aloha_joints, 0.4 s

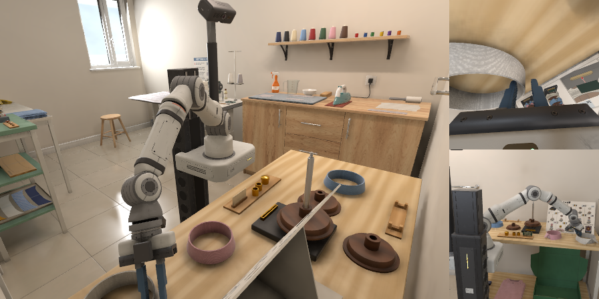R joints 67 55 68 36 30 137, 432 -701 37, 46 -34 -82, 74 66 14, 26. Torso joints 404. Base. Camera 774 -897 500, -56 74 -36, 80 59 -3
[1.164, 0.962, 1.191, 0.621, 0.522, 2.389, 0.23, 0.404, 0.000, 0.000, 0.000]

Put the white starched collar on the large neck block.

[1.164, 0.962, 1.192, 0.621, 0.522, 2.389, 0.00, 0.404, 0.000, 0.000, 0.000]
